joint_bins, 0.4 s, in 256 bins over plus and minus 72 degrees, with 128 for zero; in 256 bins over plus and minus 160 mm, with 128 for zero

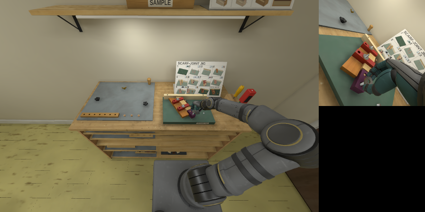R joints 80 35 69 118 -32 19 -11, 486 -87 959, 0 0 -100, 97 25 0, 19, tips 13 23 105, 20 53 105, 5 55 105. Torso joints 574. Base. Head 0 49. Camera 18 158 1544, 66 0 -75, 0 -100 0

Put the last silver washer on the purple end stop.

125 128 124 129 127 124 129 13 128 128 128 128 128 128 128 128 128 128 128 128 128 128 128
